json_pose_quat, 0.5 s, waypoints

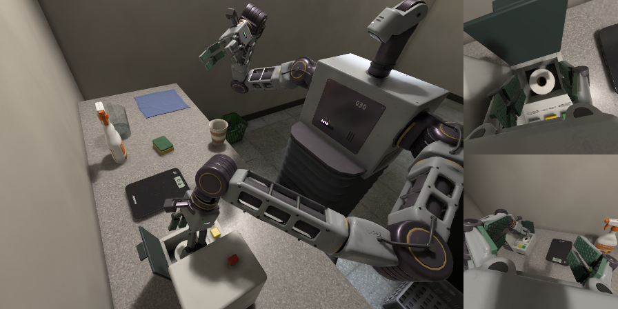R 461 -270 464, 85 41 -34, 25 -87 -43, 112. L 726 51 149, 40 -3 -91, -1 -100 3, 74. Camera 778 321 708, -41 -60 -69, -85 52 6
{"right": {"position": [0.461, -0.270, 0.464], "rotation": [0.258, -0.818, 0.010, -0.514], "gripper": 0.112}, "left": {"position": [0.726, 0.051, 0.149], "rotation": [0.015, 0.978, 0.001, 0.206], "gripper": 0.074}}

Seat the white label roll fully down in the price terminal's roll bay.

{"right": {"rotation": [0.257, -0.818, 0.010, -0.515]}, "left": {"position": [0.640, 0.029, 0.218], "rotation": [0.112, 0.950, -0.001, 0.292], "gripper": 0.112}}
